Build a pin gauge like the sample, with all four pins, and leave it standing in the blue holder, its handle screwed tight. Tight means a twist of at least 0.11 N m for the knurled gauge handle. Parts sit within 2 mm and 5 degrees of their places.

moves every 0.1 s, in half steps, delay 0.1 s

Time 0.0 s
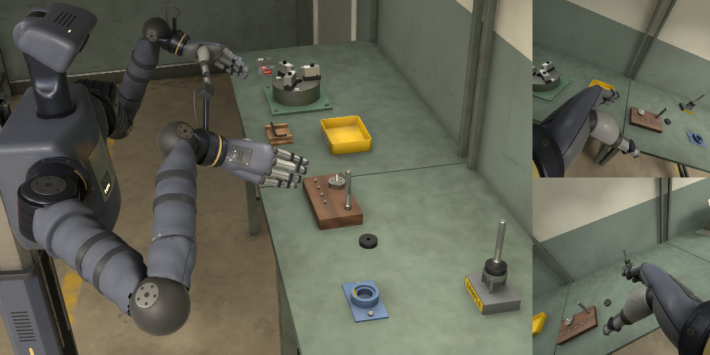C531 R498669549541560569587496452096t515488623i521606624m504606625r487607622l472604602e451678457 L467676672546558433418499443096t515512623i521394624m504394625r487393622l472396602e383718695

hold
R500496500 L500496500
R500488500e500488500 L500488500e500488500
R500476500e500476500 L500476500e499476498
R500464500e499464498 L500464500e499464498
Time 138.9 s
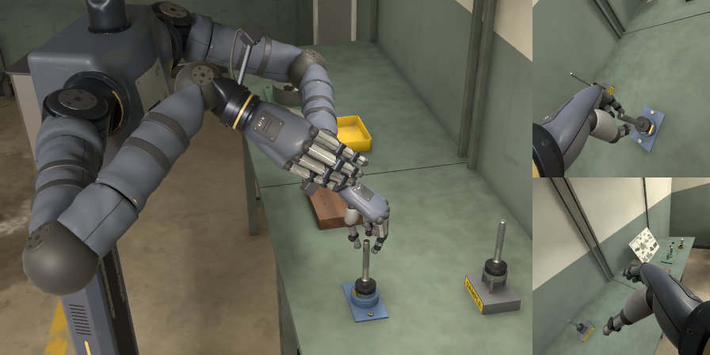C531 R521624479572560535546497411096t515488623i521606624m504606625r487607622l472604602e429631428 L541713535499600500407499537010t515471624i515435626m506457574r490460566l479461559e517656625

L500500500502396499500e482526406
L498500501502410499500
L498500501503438501500
L498502501503470501500
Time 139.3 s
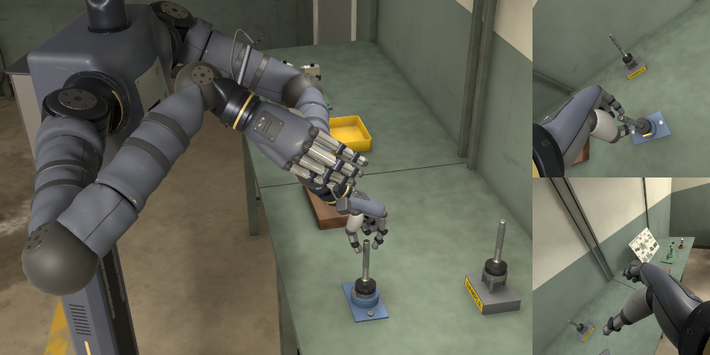C531 R521624478572560535546497411096t515488623i521606624m504606625r487607622l472604602e429630428 L542713534500600499406500465010t515471624i515435626m506457574r490460566l479461559e513662607

L498502501
hold
L498500501
hold
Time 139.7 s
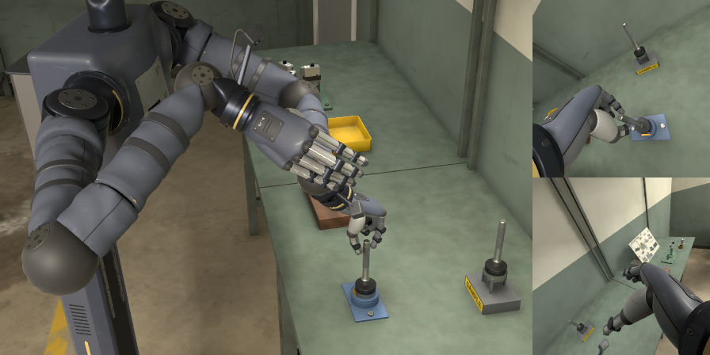C531 R521624479572560535546497411096t515488623i521606624m504606625r487607622l472604602e429631428 L541713535500600500412500452010t515471624i515435626m506457574r490460566l479461559e512664603

hold
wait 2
Lt500497500i501506499
Lt500496500i501507499
Li501506500
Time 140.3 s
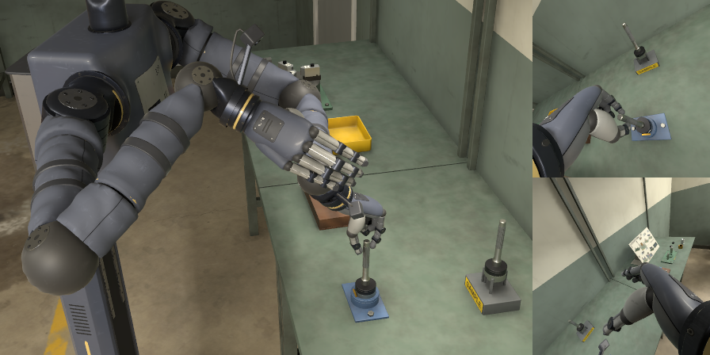C531 R521624479572560535546497411096t515488623i521606624m504606625r487607622l472604602e429631428 L541713535500600500412500453007t515469624i515438625m506457574r490460566l479461559e512664603

Lt499496500i500504500
Li500499500
Lt500499500
Lt501497499i501506498m500500499
Lt501493497i502511497m500500497r500500497l500499498
Lt501490497i502513496l501500497
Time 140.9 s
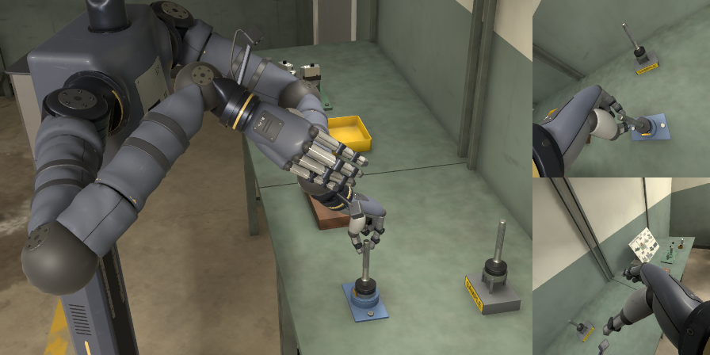C531 R521624478572560535546497411096t515488623i521606624m504606625r487607622l472604602e429631428 L541713535500600500412500453003t515466624i516440625m506457574r490460566l479461559e512663603

Lm500500497r500500497l501499497
Lm500500497r500500497l501499498
Lt501489497m500500497r500500497l501500498
L499498498500506500500m500500497r500500497l500500498
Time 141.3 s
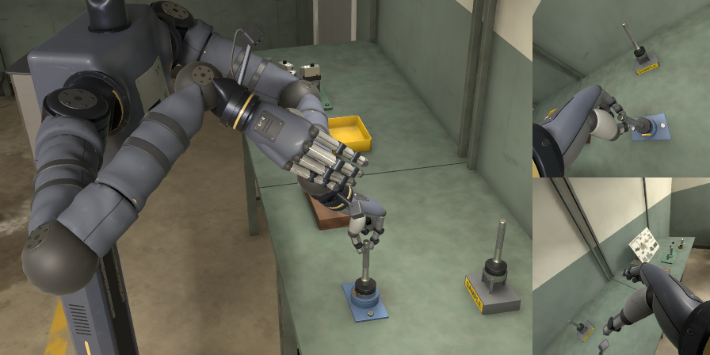C531 R521624479572560535546497411096t515488623i521606624m504606625r487607622l472604602e429631428 L541713535500600500412500453001t515466624i516443625m506456570r490460562l479460556e512664603

L499498498500532500500
L500500500500562500500t501490497m500500497r500499497l500500498e518482557
L499500503500586500500
L499500503501602502500m500500497r500499498l500499498
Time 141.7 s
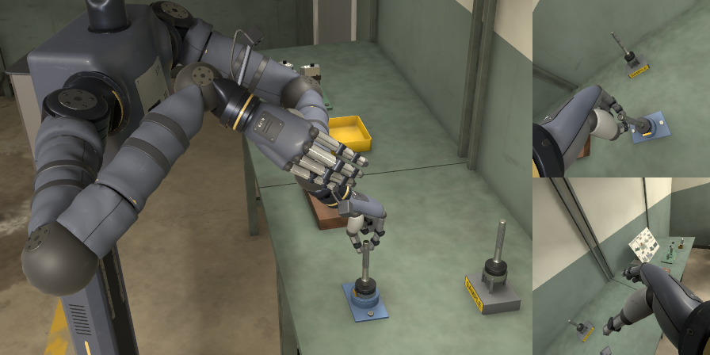C531 R521624478572560535546497411096t515488623i521606624m504606625r487607622l472604602e429631428 L541713534500600500403500474001t516465624i516442625m506456567r490460559l479460554e514662609

L499500503499608503500e515464594
L500500500498608501500
L500500500498604501500t500490497m500499498r500499499l500499499
L497500499498602501500e512444547
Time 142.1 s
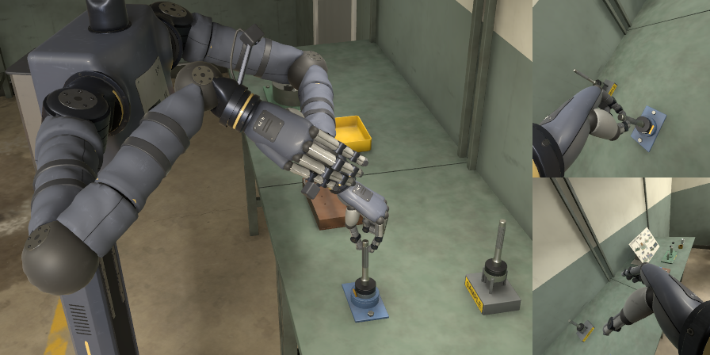C531 R521624479572560535546497411096t515488623i521606624m504606625r487607622l472604602e429631428 L541713535500600501413499549001t516465624i516442625m507456564r490459557l478459552e517655627

L498500501498588501500
L501500502498574501500r500499499
L501500502499566503500
L504500502499562503500
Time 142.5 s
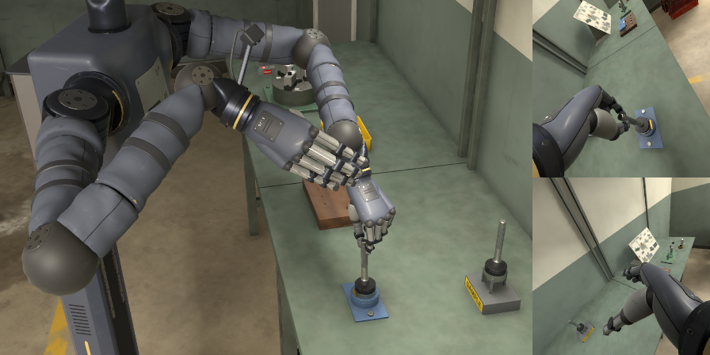C531 R521624478572560535546497411096t515488623i521606624m504606625r487607622l472604602e429631428 L541713534500600501462499592002t516465624i516442625m507455563r490458556l478458551e520645633

L503500501498562501500
L500500500500564500500
L499500498500568500500e491544470
L500500500500580500500
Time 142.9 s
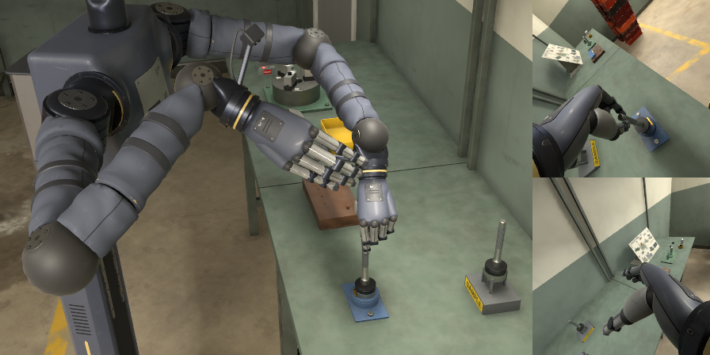C531 R521624479572560535546497411096t515488623i521606624m504606625r487607622l472604602e429631428 L541713535500600501507499600002t516465624i516442625m507455563r490457556l478458551e520645630

L498500501498594501500
L498500501500602500500
L499500498500606500500
L499500498500598500500
